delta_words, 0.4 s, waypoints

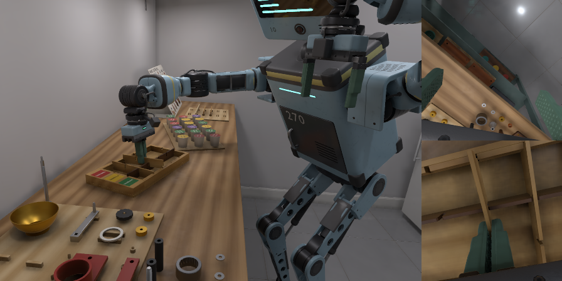R -208 376 906, 11 99 -5, -41 0 -91, 3. L 249 94 619, 0 100 0, 45 0 -89, 110. Base. Camera 421, 2 31 95, 100 -5 0

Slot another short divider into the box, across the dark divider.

R left 1 down 6 tipaway 2 tipleft 4 close 3 L right 0 B500500500
